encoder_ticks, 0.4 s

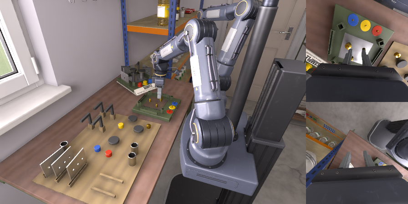R joints 46 -17 -5 101 -14 80 -85, 191 -484 1113, 0 0 -100, -58 82 0, 40. L joints -68 54 -24 87 8 58 56, 350 -157 951, 0 0 -100, -19 98 0, 29. Torso joints 514. Base. Camera 112 713 1482, 26 -80 -54, -95 -31 2
2570,1859,1993,3200,1888,2957,1077,40,1276,2658,1775,3036,2134,2710,2687,29,514,0,0,2048

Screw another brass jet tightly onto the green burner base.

2570,1859,1993,3199,1888,2957,1077,40,1287,2544,1694,3236,2135,2619,2760,32,514,0,0,2048
